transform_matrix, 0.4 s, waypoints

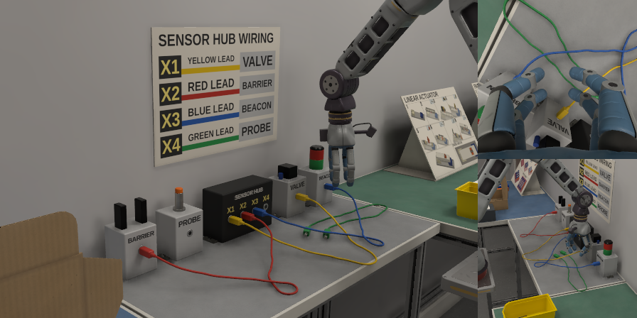R 768 -41 106, -6 -5 -100, -65 76 0, 35, tips 18 -25 147, 18 25 146, -18 25 147, -18 -25 147. Camera -12 1177 513, 67 -70 -24, -72 -69 1
matrix: -0.754 -0.654 -0.062 0.768 -0.652 0.756 -0.051 -0.041 0.080 0.002 -0.997 0.106; gripper: 0.035; thumb: 0.018 -0.025 0.147; index: 0.018 0.025 0.146; middle: -0.018 0.025 0.147; ring: -0.018 -0.025 0.147

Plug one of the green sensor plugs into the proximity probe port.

matrix: -0.275 -0.961 -0.028 0.741 -0.956 0.276 -0.096 0.011 0.100 0.000 -0.995 0.106; thumb: 0.018 -0.026 0.147; index: 0.018 0.024 0.146; middle: -0.018 0.024 0.146
